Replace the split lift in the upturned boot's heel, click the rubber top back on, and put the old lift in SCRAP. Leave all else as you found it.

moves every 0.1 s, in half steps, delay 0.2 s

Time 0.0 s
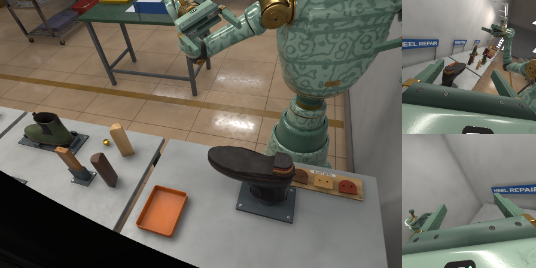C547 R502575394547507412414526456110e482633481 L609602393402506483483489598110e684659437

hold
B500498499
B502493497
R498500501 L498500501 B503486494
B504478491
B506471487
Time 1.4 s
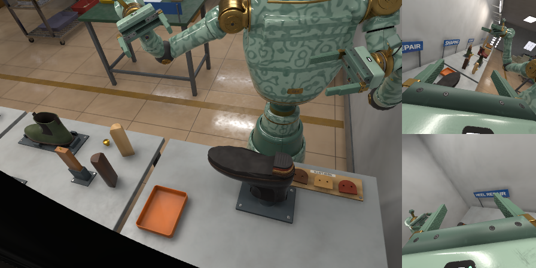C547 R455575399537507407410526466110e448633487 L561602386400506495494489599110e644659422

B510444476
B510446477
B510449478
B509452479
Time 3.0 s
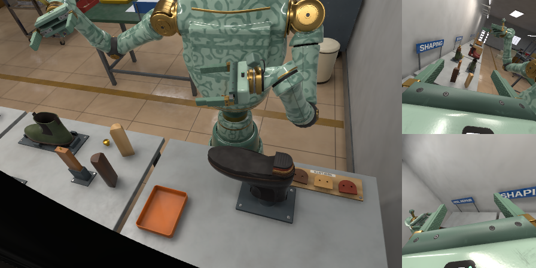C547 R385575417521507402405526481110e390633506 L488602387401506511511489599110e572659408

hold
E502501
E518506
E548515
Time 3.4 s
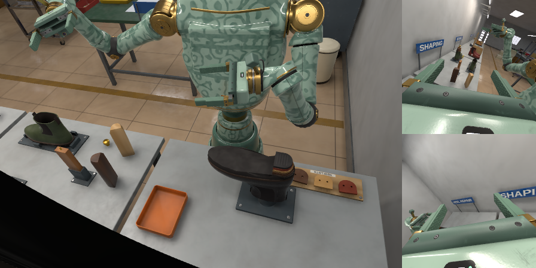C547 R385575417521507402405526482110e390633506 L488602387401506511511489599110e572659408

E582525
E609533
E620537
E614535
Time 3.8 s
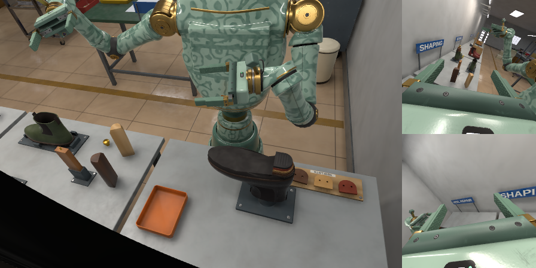C547 R385575417521507402405526482110e390633506 L487602387401506511511489599110e572659408

E590528
E554517
hold
hold
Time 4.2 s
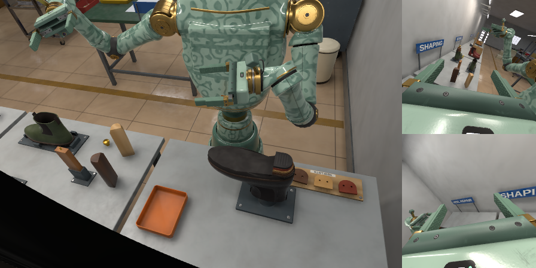C547 R385575417521507402405526482110e390633506 L487602387401506511511489599110e572659408

hold
hold
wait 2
R503512488500498498500 L515504494
R507528471502494496500 L534512486498502498497
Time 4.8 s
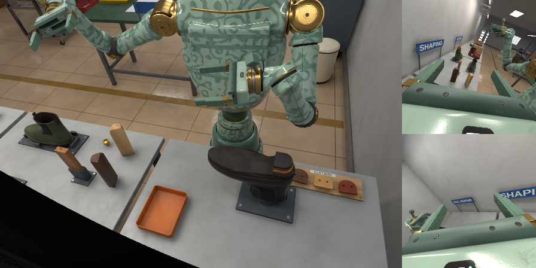C547 R385575417521507402405526482110e390633506 L487602387401506511511489599110e572659408

R518546452505490493500 L557522474497504492500
R528558435505486491497 L576530464494506485494
R541562426505482491500 L589536460492510481500e578476487
R551560425507480493496 L593540460490512479493e580470487
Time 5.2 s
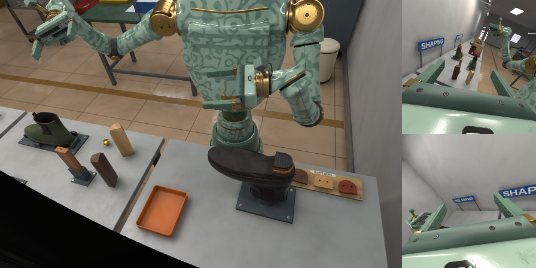C547 R386581411525508404407529478110e390634505 L494605384401509513512490599107e578658408

R561556426507480495500 L593544460491512477500e584464489
R570550429504478496497 L593546458491512477493
R578544432504478498500 L593546458491512477500
R584542435504478498500 L591550460489510477494
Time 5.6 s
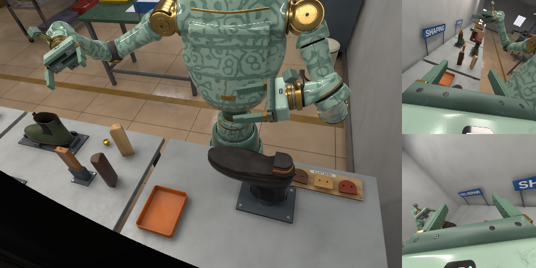C547 R397595395539510408413536467104e389635500 L514614375405525519518494598094e596652405

R589536442504476500500 L589554460489510477500
R595532446504476504495 L587556462491512477495e554454500
R600528451503476506500 L581564463492510479500e542462503
R601526457501476506497 L570570466492508483500e534472506
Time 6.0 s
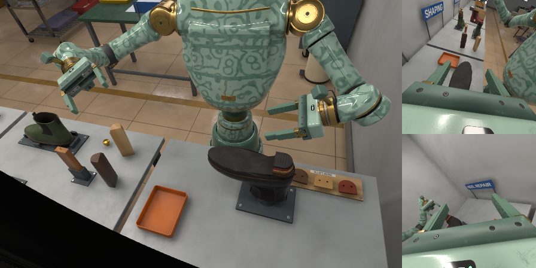C547 R414604380554513417420538454101e387632489 L534625366413542524525499597081e613641405

R605524464501476508500 L545568477495504489500e519490508
R608524468501476512497 L517560490499502494500e505506509
R610524474500476514500 L498542498
R609524480500474514500 L492524501
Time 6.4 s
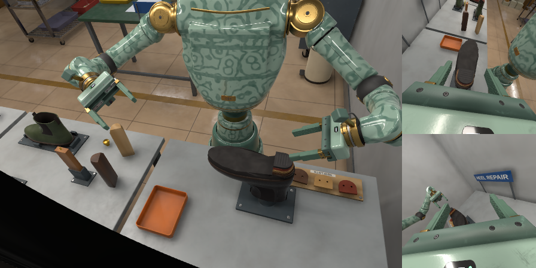C547 R436611370567517428427536441093e388634473 L548639359419553526531500595076e620636406

R610524486500474516500 L494510501
R610524492498476518495 L498502502
R611528498498474520500e540504434
R608532504498474522500
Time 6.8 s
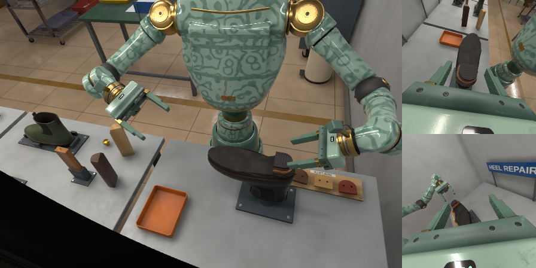C547 R460617365577525442436529429090e394635456 L547645358420554526531499595076e619638407

R606536510497474524500
R603542516495474526496
R594546521495474528500
R584548522495474528500
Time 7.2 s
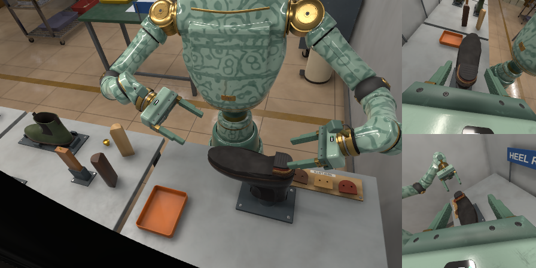C547 R484624365582537457448518417085e403635442 L547645358420554526531500595076e619638407

R570548522495476528500
R556546522495480526500
R536534518496486520500
R521522512497492512500
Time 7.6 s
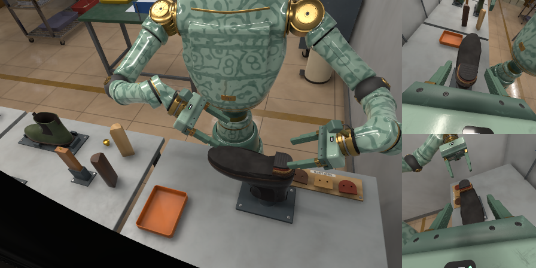C547 R503635369580553471462506408081e411632432 L547645358420554526531500595076e619638407

R507510505497496506500
hold
hold
hold
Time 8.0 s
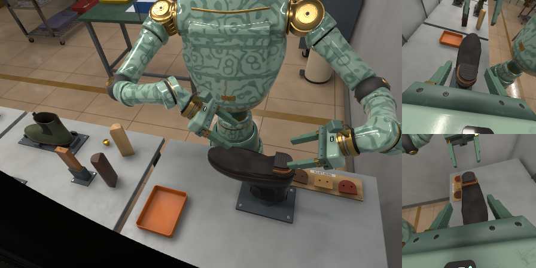C547 R508641371576560475469500405081e414631428 L547645358420554526531500595076e619638407

hold
hold
R500498502
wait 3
L493508505500500500496
L487516511500500500492
L483520512
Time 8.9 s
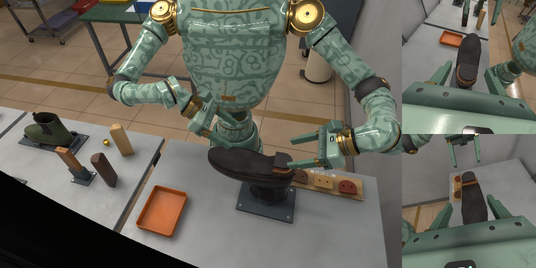C547 R508641371576560475469500405081e414631428 L547645358420554526531500595076e619638407

L485524510
L489528509
L491528507
L493524505
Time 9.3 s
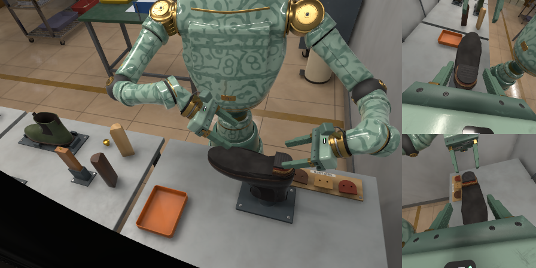C547 R508641371576560475469500405081e414631428 L544650360420554526531499595068e618641408

L498516502
L500508500
hold
hold
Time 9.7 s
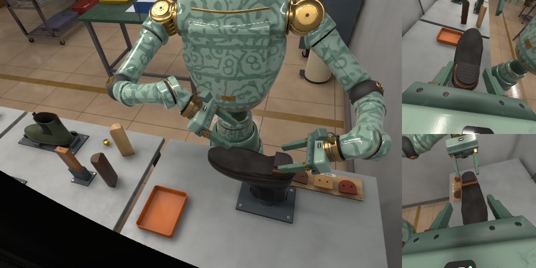C547 R508641371576560475469500405081e414631428 L543655361420554526531499595068e618643410

L500498502500500500475
hold
hold
hold
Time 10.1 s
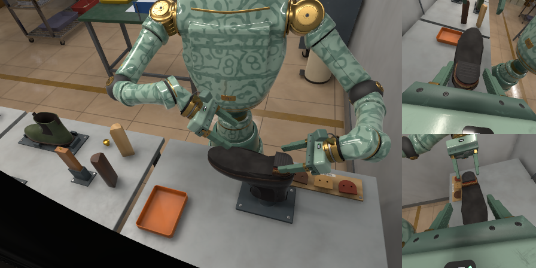C547 R508641371576560475469500405081e414631428 L543655361420554526531499595068e618643410

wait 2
L500490502
L500482502
L502472502
L506472501
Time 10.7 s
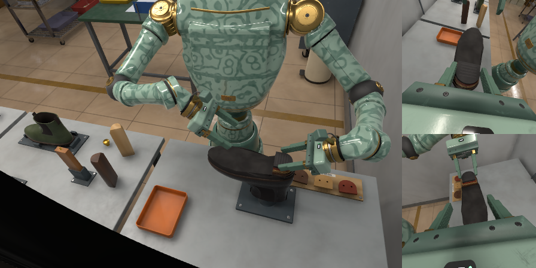C547 R508641371576560475469500405081e414631428 L543655361420555526531499595054e618643410

L521472492
L544476483e514482498
L570492472500492500500
L584512465500484500500
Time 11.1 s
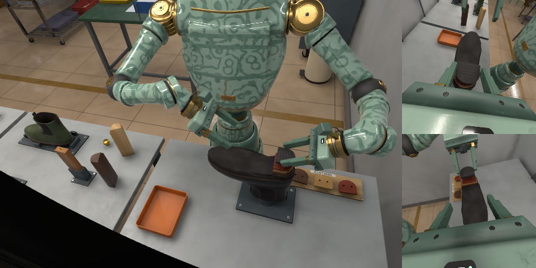C547 R508640371576560475469500405081e414631428 L545649361420554526531499595054e619640409

R502498502 L580532467498474500500
L568548469498466500500
L553562474500462500500
L543570477500462500500e505540549
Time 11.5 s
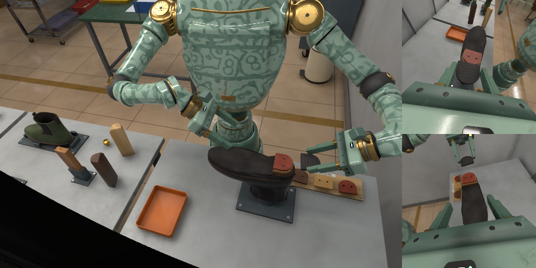C547 R508640371576560475469500405081e414631428 L561651354418554517520500598054e625637413

L533576480500462498500
L524582483500462498500
L516584486498462500500
L511584489498460500500
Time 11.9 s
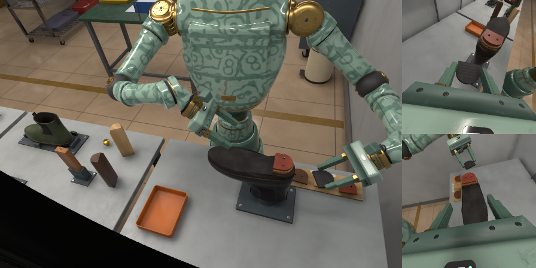C547 R508640371576560475469500405081e414631428 L571666348416554493492500600054e627644423

L507586493500460498500e468554555
L503586494500462498500e458554552
L497588494500462500500
L494590495500464500500
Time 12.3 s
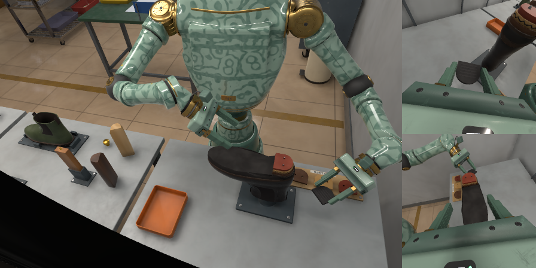C547 R508640371576560475469500405081e414631428 L574685345422554469463500593054e623655434

L490592501500476500500
L485590504500488498500
L485574504498494498500
L490552503
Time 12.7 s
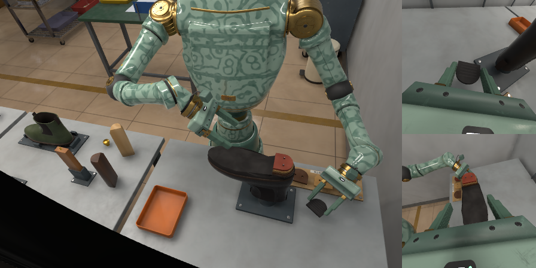C547 R508640371576560475469500405081e414630428 L573704344431554452442499582054e613664442

L496532504
L498518502502500500514
L500508502
L500502500
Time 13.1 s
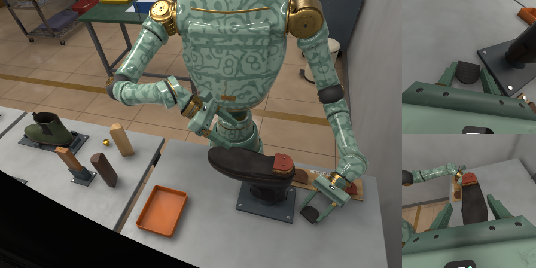C547 R508640371576560475469500405081e414630428 L571717345433554449440500580054e607667442

Le494504501
hold
hold
hold
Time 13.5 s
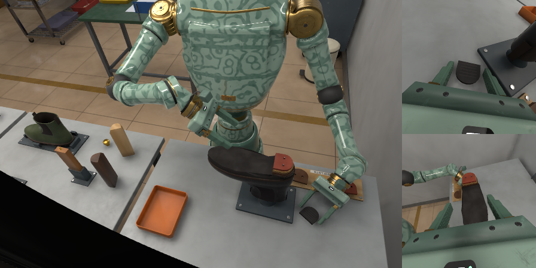C547 R508641371576560475469500405081e414631428 L571718345433554450440500580068e606668442

L500484502
L500464502
L500440502498504500500
L500422502500510500500
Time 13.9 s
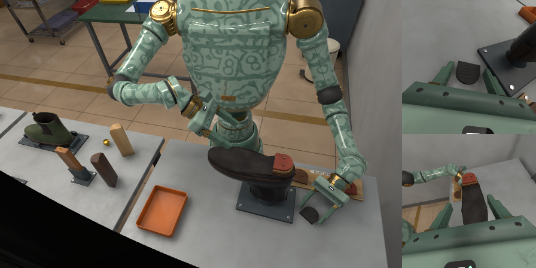C547 R508640371576560475469500405081e414631428 L571717345433554450440500580068e607668442

L498412504500522500500
L495408506500532500503e544464467
L495408507500536502500
L497408510500538502500
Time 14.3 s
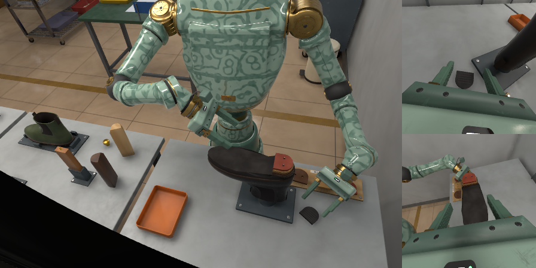C547 R508640371576560475469500405081e414631428 L571702345429555455447500585068e615663442

L497408510500538502500
L495408509500538502500
L495410511502538500500e522450446
L492410513502538500503
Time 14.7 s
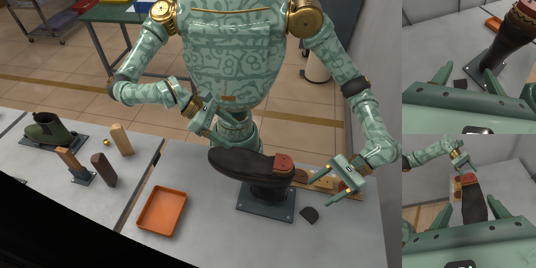C547 R508640371576560475469500405081e414631428 L570682347420554476471500596071e624654432

L488410513500538502500
L484410516500538502500
L471418521500538500500
L457430523500536500500
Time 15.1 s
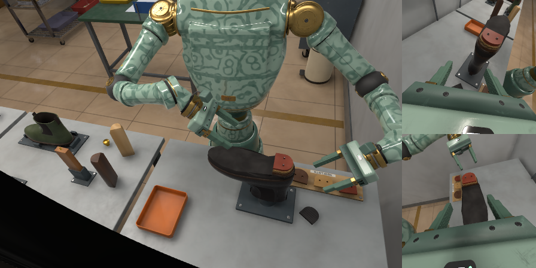C547 R508640371576560475469500405081e414631428 L568663350416554499499500600074e628642421

L441454527500530502500
L428478532502522502500e467510472
L430500528500514502500e465524486
L439512521
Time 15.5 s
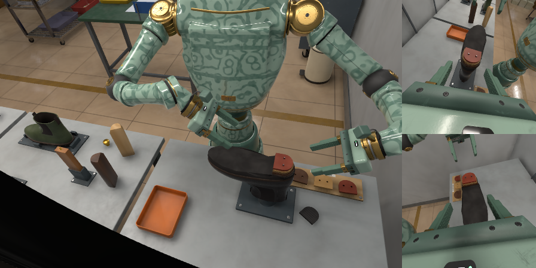C547 R508640371576560475469500405081e414631428 L559648355419555521525500597074e625635411

L458512515500500500500
L477508509
L489502505
hold
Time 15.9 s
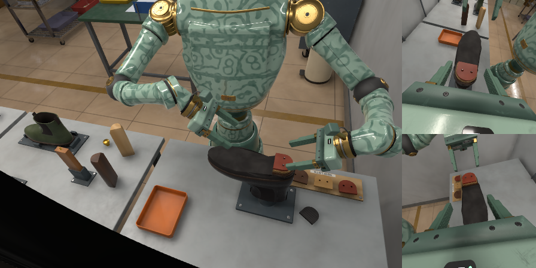C547 R508640371576560475469500405081e414630428 L546650360420554526531500595074e619640409

L500500500
hold
hold
hold
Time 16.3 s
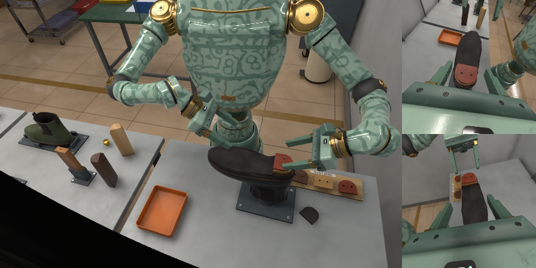C547 R508640371576560475469500405081e414630428 L545650360420554526531500595074e619640409

L496508504500500500497
L489518505
L489524505500502500500
L492526503
L496522502
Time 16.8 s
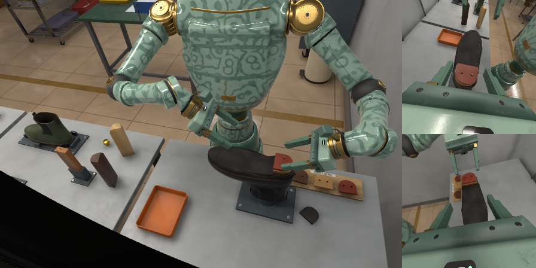C547 R508640371576560475469500405081e414630428 L544652361420554526531500595071e618641409

L498516502
L500508502
hold
hold
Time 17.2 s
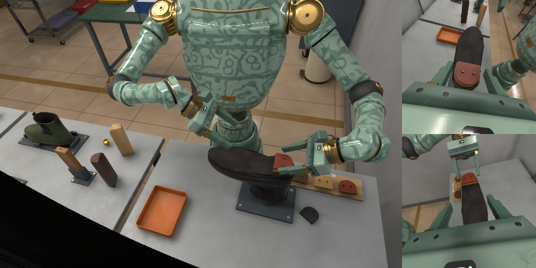C547 R508640371576560475469500405081e414630428 L543657361420554527532500595071e617643410

L500498500500500500475
hold
hold
hold
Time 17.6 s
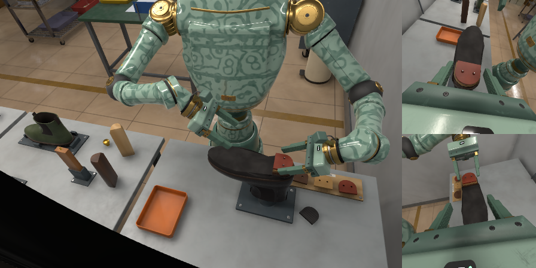C547 R508640371576560475469500405081e414630428 L543657361420554527532500595057e617643410

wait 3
L500488502
L500478502
L502470500
L506470497
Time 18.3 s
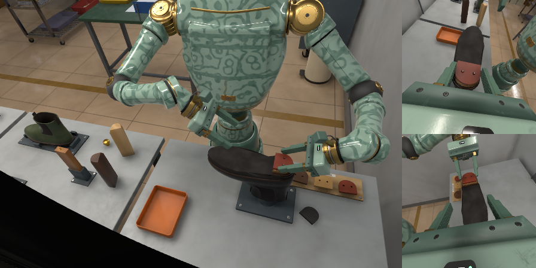C547 R508640371576560475469500405081e414630428 L543656361420554527532500595057e618643410

L527470489
L552476482500498500500e518478498
L574488472500492500500e527480507
L586504467500484500500e532482516
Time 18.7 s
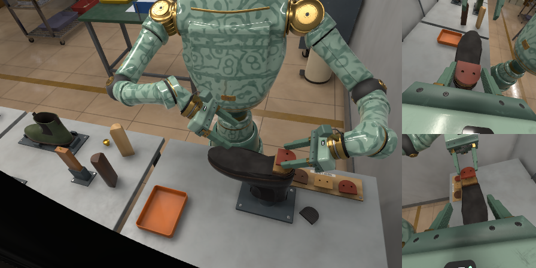C547 R508640371576560475469500405081e414630428 L545650360420554527532500595057e619640409

L582516467500476500500
L570524468500468500500
L562534471500464500500
L558538470500462500500
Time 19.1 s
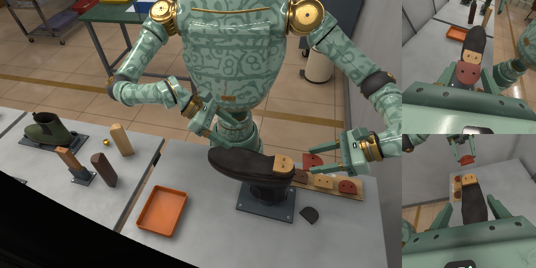C547 R508640371576560475469500405081e414630428 L562650353418554518521500598057e626636412

L554544472500462498500
L551550474498462498500
L547556477498462500500e499536542
L543558479500462500500e491540541
